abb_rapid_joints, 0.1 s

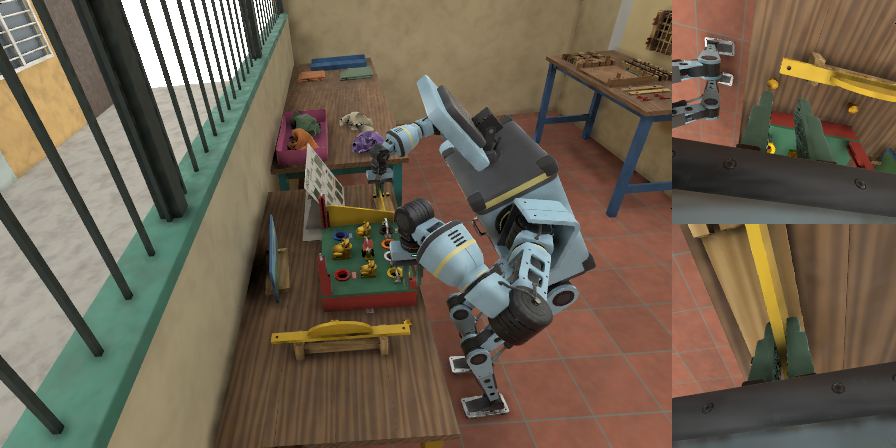R joints -8 93 21 112 -94 74 -69, 396 -492 65, 2 -1 -100, 100 6 2, 8. L joints 129 67 -72 119 -72 112 -34, 400 331 301, -1 0 -100, 100 0 -1, 22. Torso joints 379. Base. Camera 565 1115 1065, 2 -81 -58, -100 3 -8
T_ROB_R: MoveAbsJ [-8.0,93.4,21.4,112.0,-94.3,73.8,-69.2], vmax, fine, tool0;
T_ROB_R: g_MoveTo 7.6;
T_ROB_L: MoveAbsJ [129.4,67.3,-71.8,119.1,-71.9,112.0,-34.2], vmax, fine, tool0;
T_ROB_L: g_MoveTo 22.3;
Set_torso [379.0];
Set_base [0.0,0.0,0.0];

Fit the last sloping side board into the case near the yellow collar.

T_ROB_R: MoveAbsJ [-4.0,91.4,23.4,113.0,-93.6,80.0,-69.6], vmax, fine, tool0;
T_ROB_R: g_MoveTo 0.0;
Set_base [0.0,-0.2,0.0];
